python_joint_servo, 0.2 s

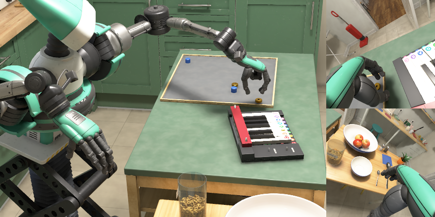R joints 61 112 -22 132 -79 69 -146, 402 -332 218, 1 0 -100, 100 1 1, 96, tips 15 -12 123, 21 106 124, 4 106 125, -13 107 122, -28 104 102. L joints 128 78 -115 103 62 -72 66, 560 441 88, 1 0 -100, -81 -58 0, 33, tips 15 -23 124, 23 -71 125, 6 -71 125, -10 -40 65, -22 -39 59. Torso joints 180. Base. Camera 1086 -1215 915, -42 78 -46, 89 45 -4
right.servo_j([1.066, 1.949, -0.387, 2.308, -1.385, 1.203, -2.556])
right.gripper.move(0.096)
right.move_thumb(0.015, -0.012, 0.123)
right.move_index(0.021, 0.106, 0.124)
right.move_middle(0.004, 0.106, 0.125)
right.move_ring(-0.013, 0.107, 0.122)
right.move_little(-0.028, 0.104, 0.102)
left.servo_j([2.237, 1.356, -2.001, 1.800, 1.087, -1.255, 1.144])
left.gripper.move(0.033)
left.move_thumb(0.015, -0.023, 0.124)
left.move_index(0.023, -0.071, 0.125)
left.move_middle(0.006, -0.071, 0.125)
left.move_ring(-0.010, -0.040, 0.065)
left.move_little(-0.022, -0.039, 0.059)
torso.move(0.180)
base.move(0.000, 0.000, 0.000)

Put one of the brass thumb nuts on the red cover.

left.servo_j([2.204, 1.414, -1.991, 1.736, 1.077, -1.204, 1.065])
left.move_little(-0.021, -0.039, 0.059)
